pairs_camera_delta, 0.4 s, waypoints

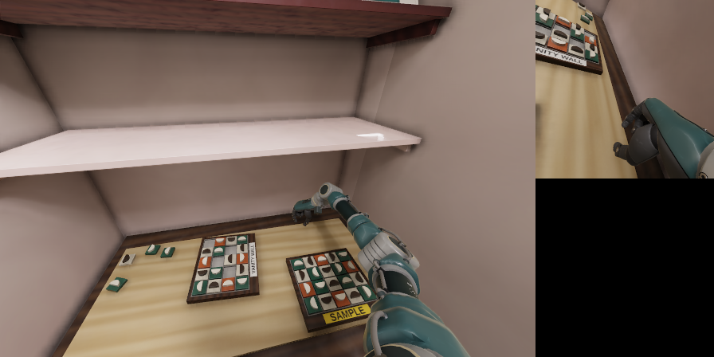R 155 207 854, -1 87 50, -86 -26 43, 17, tips 15 24 124, 15 69 126, 7 43 74, -10 40 66, -22 40 59. Base. Camera 692, 0 -87 -49

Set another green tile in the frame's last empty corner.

position x=+3 y=+0 z=+0 rotation rx=+0.0 ry=+0.0 rz=+0.1 grip=+1 thumb thumb_x=+0 thumb_y=+0 thumb_z=+0 index index_x=+0 index_y=-1 index_z=+0 middle middle_x=+0 middle_y=+0 middle_z=+0 ring ring_x=+0 ring_y=+0 ring_z=+0 little little_x=+0 little_y=+0 little_z=+0 | base forward=+9 left=+18 turn_left=+2.7
